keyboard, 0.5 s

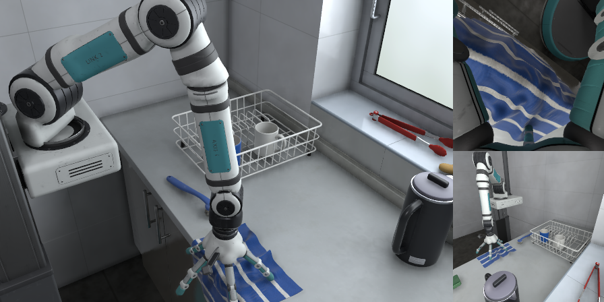R -9 882 753, -4 100 -3, -23 2 97, 158, tips 0 -118 127, 111 -36 129, 67 93 133, -68 96 129, -112 -37 129. Camera 882, 0 56 83, 100 0 0

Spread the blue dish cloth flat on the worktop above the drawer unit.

> d57 f3 w28 i2 l4 middle 0 0 -1 little -1 1 0
